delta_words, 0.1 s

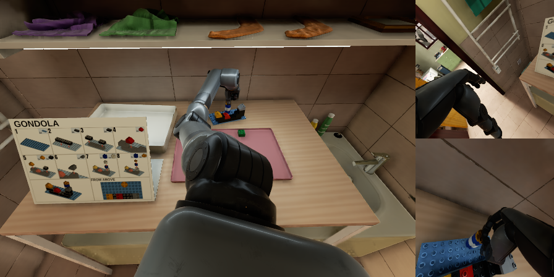R 118 522 803, 0 100 0, 36 0 93, 0, tips 16 39 106, 24 50 108, 6 44 68, -13 41 61. L -507 245 -32, 0 100 0, 96 0 -27, 96, tips 17 13 122, 29 -106 123, 6 -107 125, -18 -107 121. Base. Head -75 45. Camera 594, 0 70 71, 100 0 0

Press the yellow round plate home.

R left 1 down 9 near 1 tipaway 0t501504498i500497498m500500500r500500500 L right 0 B500500500
